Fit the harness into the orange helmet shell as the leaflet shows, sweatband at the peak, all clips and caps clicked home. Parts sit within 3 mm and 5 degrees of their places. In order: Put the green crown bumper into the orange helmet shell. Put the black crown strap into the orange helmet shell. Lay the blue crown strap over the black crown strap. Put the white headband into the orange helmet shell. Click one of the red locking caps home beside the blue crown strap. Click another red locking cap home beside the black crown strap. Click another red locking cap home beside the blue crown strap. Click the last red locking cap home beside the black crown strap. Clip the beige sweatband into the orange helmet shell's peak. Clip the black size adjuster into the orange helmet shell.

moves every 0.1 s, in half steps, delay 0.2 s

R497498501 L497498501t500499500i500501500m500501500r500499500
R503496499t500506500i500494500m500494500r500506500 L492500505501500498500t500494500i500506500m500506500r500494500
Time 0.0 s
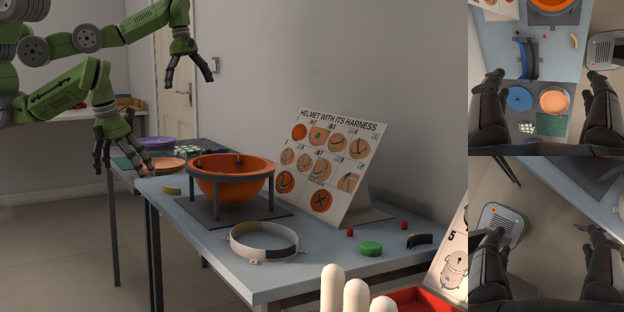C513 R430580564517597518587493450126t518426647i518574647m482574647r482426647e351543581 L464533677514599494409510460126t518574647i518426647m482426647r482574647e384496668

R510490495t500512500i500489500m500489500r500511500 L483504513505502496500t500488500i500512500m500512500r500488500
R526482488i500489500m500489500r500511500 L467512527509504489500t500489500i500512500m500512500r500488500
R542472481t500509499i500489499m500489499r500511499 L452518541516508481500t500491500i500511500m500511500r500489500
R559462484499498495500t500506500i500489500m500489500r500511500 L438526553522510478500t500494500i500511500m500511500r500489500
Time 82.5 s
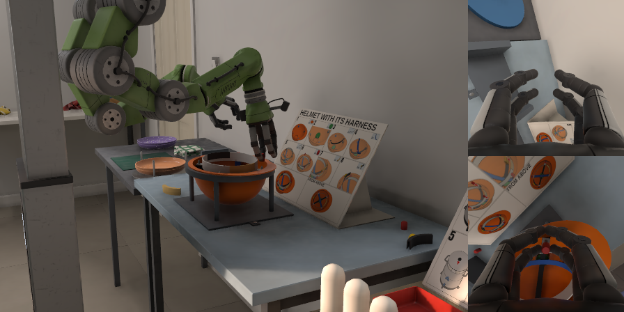C513 R525578592521598494472500404000t519492646i518506646m482514647r482486646e460534541 L500568694559564549573431502026t519521647i518479647m482479646r482521647e406554618

R498514499
R498516499
R498514499
R498508499
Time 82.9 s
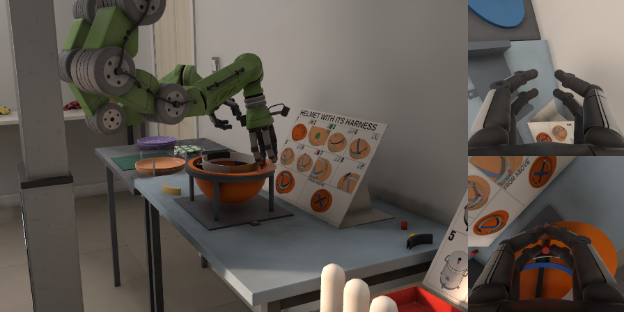C513 R525582592521598494472500404000t519492646i518506646m482514647r482486646e460535541 L500568694559564549573431502026t519521647i518479647m482479646r482521647e406554618

R499504497
hold
Rt500504499i500494498m500492498r500508498
Rt500506498i500491496m500489496r500511496
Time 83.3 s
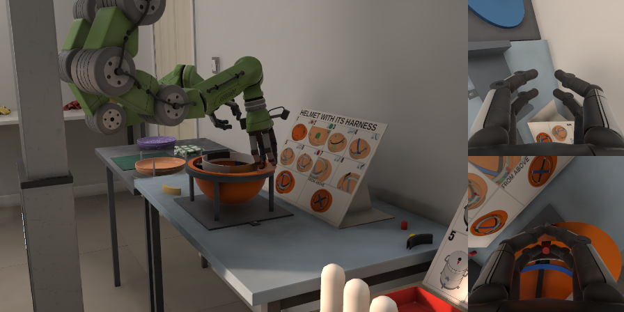C513 R525584592521598494472500404000t518493646i518505646m482514647r482486646e460536541 L500568694559564549573431502026t519521647i518479647m482479646r482521647e406554618

hold
Rt500501499i500497498m500493497r500507497
Rt500494500i500507500m500500499r500500499
Rt500489501i500513501m500505500r500496500
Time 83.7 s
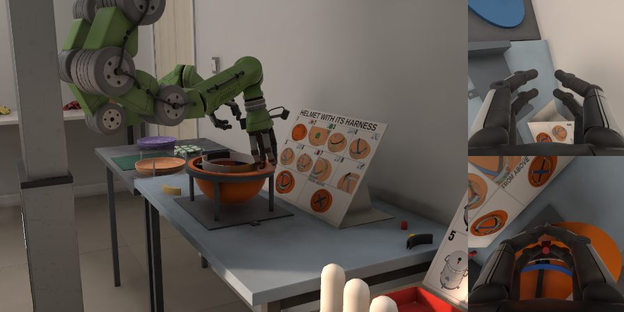C513 R525584592521598494472500404000t518493646i518505646m482513647r482486647e460536541 L500568694559564549573431502026t519521647i518479647m482479646r482521647e406554618

R498500499t500489501i500513501m500506500r500495500
Rt500490501i500511501m500506500
Rt500493501i500508501m500503500
Rt500495501i500506501m500501500
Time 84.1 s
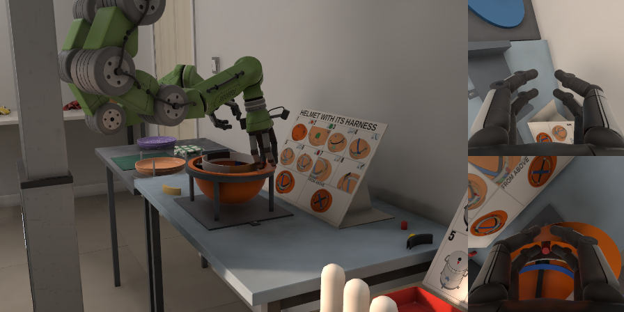C513 R525584592521598494472500404016t518484646i518515646m482518647r482482646e460536541 L500568694559564549573431502026t519521647i518479647m482479646r482521647e406554618

Rt500499500
Rt500502500
R499498497r500501500
R499490497
R499482497i500503501
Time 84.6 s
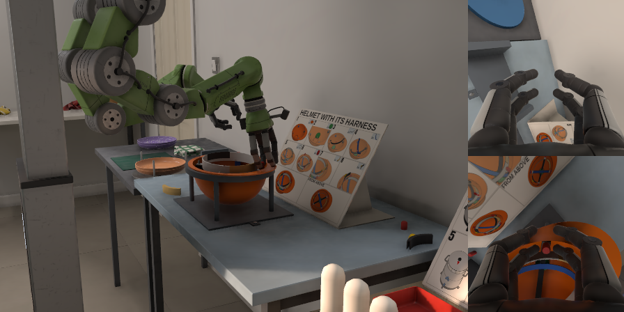C513 R525584592521598494472500404024t518480647i518519646m482520646r482480647e460536541 L500568694559564549573431502026t519521647i518479647m482479646r482521647e406554618

R498478499i500499500
R498478499i500497500
R498486499
hold
